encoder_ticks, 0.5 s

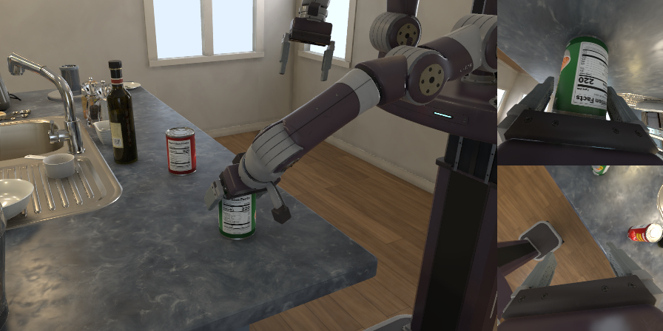R joints 12 -4 5 139 27 30 81, 344 -195 261, 26 18 -95, 89 -43 17, 94. L joints -4 80 14 24 -130 -69 72, 628 -11 72, 0 -72 -70, 100 -1 0, 94. Torso joints 847. Camera 977 707 474, -43 -81 -39, -88 47 0
2179,2003,2101,3627,2355,2389,2965,94,2003,2955,2207,2317,569,1267,2865,94,847

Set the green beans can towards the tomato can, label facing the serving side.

2179,2002,2101,3628,2355,2389,2965,94,2032,2767,2281,2425,560,1242,2853,94,847
